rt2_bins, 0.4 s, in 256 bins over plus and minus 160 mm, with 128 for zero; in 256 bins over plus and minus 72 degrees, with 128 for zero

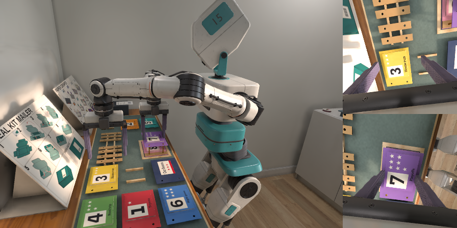R 387 31 74, 0 0 -100, -100 -3 0, 84. L 586 186 92, 0 0 -100, -100 -3 0, 117. Base. Camera 503 885 505, -21 -91 -35, -98 21 3

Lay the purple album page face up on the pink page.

0 128 128 105 128 128 128 99 128 128 128 128 128 128 22 128 128 128
